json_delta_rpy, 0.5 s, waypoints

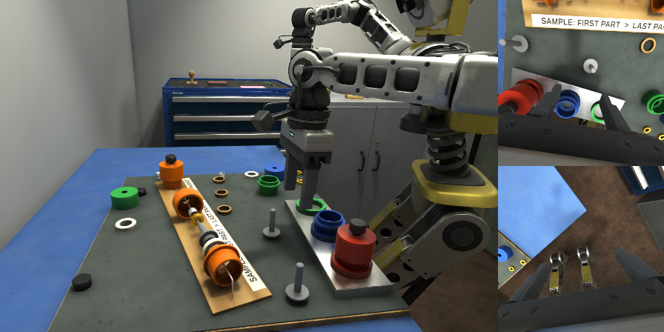R 391 -157 1045, 0 0 -100, 0 -100 0, 110. L 285 425 929, 3 2 -100, 52 -85 0, 65. Base. Camera 218 941 1170, 27 -89 -35, -95 -30 3

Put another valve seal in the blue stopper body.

{"right": {"position": {"x": 0.0, "y": -0.1, "z": 0.0}}, "left": {"position": {"x": 198.5, "y": 44.9, "z": 12.3}, "rotation": {"roll": 4.2, "pitch": -6.1, "yaw": -20.1}, "grip": 0.46}}
